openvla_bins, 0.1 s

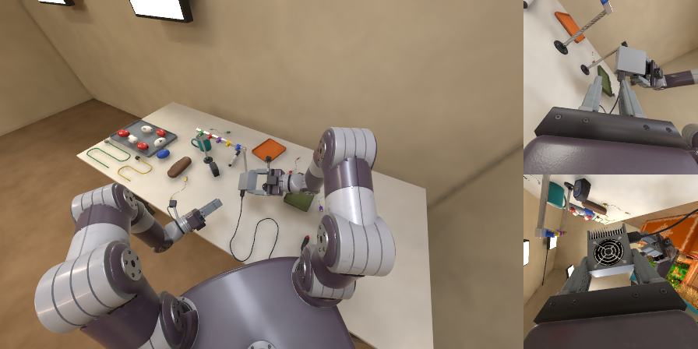R -36 28 689, -92 -2 40, -12 97 -21, 70. L -179 114 697, 75 -50 44, 46 -11 -88, 32. Base. Camera 1561, 0 -64 -77

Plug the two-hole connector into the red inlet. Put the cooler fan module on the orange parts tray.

127 112 124 140 132 120 162 120 129 129 128 130 131 88 128 128 128
